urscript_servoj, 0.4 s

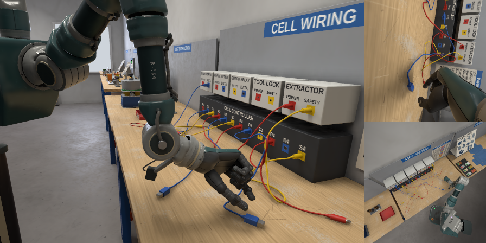R joints 15 130 -107 123 132 55 -61, 83 -653 58, -12 -77 -62, 99 -15 0, 14, tips 15 27 124, 15 67 126, 6 44 74, -10 40 66, -21 39 59. Torso joints 613. Base. Camera -371 -724 339, 87 42 -25, 44 -90 1
servoj([0.2650, 2.2716, -1.8694, 2.1389, 2.3000, 0.9589, -1.0614])
rq_move(219)
set_thumb([0.015, 0.027, 0.124])
set_index([0.015, 0.067, 0.126])
set_middle([0.006, 0.044, 0.074])
set_ring([-0.010, 0.040, 0.066])
set_little([-0.021, 0.039, 0.059])
set_torso([0.613])
set_base([0.000, 0.000, 0.0000])

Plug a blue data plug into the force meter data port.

servoj([0.2785, 2.1547, -1.8782, 2.0718, 2.3300, 1.0029, -1.0927])
set_thumb([0.015, 0.026, 0.124])
set_index([0.015, 0.067, 0.125])
set_ring([-0.010, 0.040, 0.067])
set_little([-0.021, 0.040, 0.059])
set_base([0.000, 0.000, 0.0005])
